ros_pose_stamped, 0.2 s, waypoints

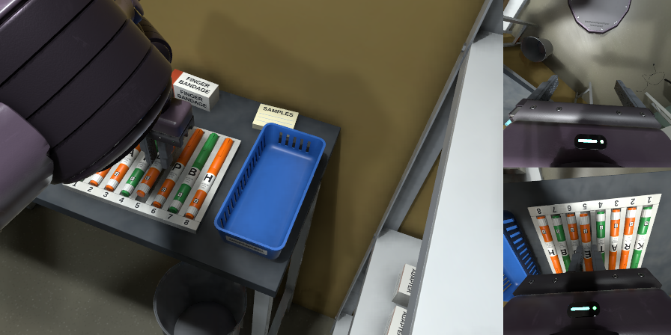R 449 -563 44, 0 0 -100, 69 73 0, 15. L 369 -72 182, 0 0 -100, 0 100 0, 110. Camera -22 -504 635, 54 -25 -80, -39 -92 2
right_pose: {position: {x: 0.4489, y: -0.5634, z: 0.0439}, orientation: {x: 0.369, y: 0.930, z: 0.001, w: 0.001}}
right_gripper: {position: 0.0152}
left_pose: {position: {x: 0.3694, y: -0.0723, z: 0.1819}, orientation: {x: 0.000, y: -1.000, z: -0.001, w: 0.001}}
left_gripper: {position: 0.1100}

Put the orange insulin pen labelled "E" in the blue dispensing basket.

right_pose: {position: {x: 0.4376, y: -0.5750, z: 0.0816}, orientation: {x: 0.369, y: 0.929, z: 0.001, w: 0.000}}
right_gripper: {position: 0.0091}
left_pose: {position: {x: 0.3688, y: -0.0712, z: 0.1823}, orientation: {x: 0.001, y: -1.000, z: 0.000, w: 0.001}}
